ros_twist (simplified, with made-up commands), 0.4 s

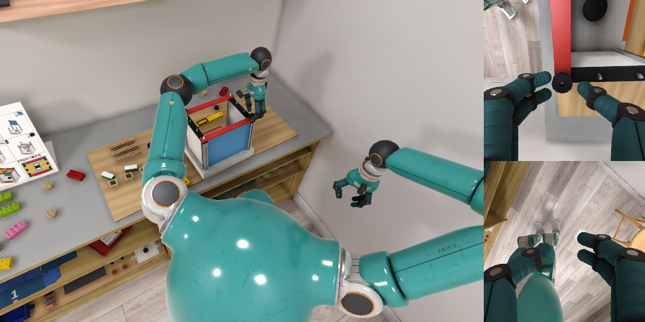R 298 -242 265, 3 1 -100, -6 -100 -1, 31, tips 0 -25 145, 12 23 147, -12 23 147. L 551 159 271, 0 0 -100, 66 75 0, 30, tips 0 24 145, 12 -23 146, -12 -23 147. Base. Camera -240 -3 1001, 59 13 -79, 32 -94 8

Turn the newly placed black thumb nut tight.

right_twist: {linear: {x: 0.000, y: 0.000, z: 0.000}, angular: {x: 0.00, y: 0.00, z: 0.00}}
right_gripper: {position: 0.030}
right_thumb: {thumb_x: 0.000, thumb_y: 0.000, thumb_z: 0.000}
right_index: {index_x: 0.000, index_y: 0.000, index_z: 0.000}
right_middle: {middle_x: 0.000, middle_y: 0.000, middle_z: 0.000}
left_twist: {linear: {x: -0.004, y: 0.002, z: -0.017}, angular: {x: 0.00, y: 0.00, z: 2.19}}
left_gripper: {position: 0.031}
left_thumb: {thumb_x: 0.000, thumb_y: 0.000, thumb_z: 0.000}
left_index: {index_x: 0.000, index_y: 0.000, index_z: 0.000}
left_middle: {middle_x: 0.000, middle_y: 0.000, middle_z: 0.000}
cmd_vel: {linear: {x: 0.000, y: 0.000}, angular: {z: 0.000}}
